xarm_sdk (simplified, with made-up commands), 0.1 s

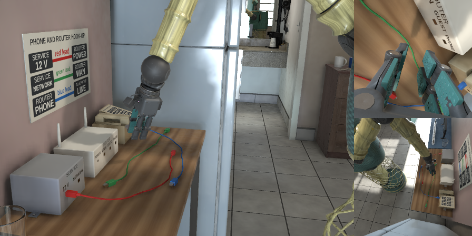R 752 -304 114, 25 -28 -93, 36 -86 35, 27. Base. Camera 703 844 490, -7 -96 -28, -100 6 2
arm.set_servo_cartesian([752.1, -304.3, 113.7, 159.2, -6.7, 25.1])
arm.set_gripper_position(204)
base.move(0.0, 0.0, 0.0)

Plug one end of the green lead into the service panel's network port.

arm.set_servo_cartesian([759.8, -252.2, 112.4, 161.0, -5.4, 31.9])
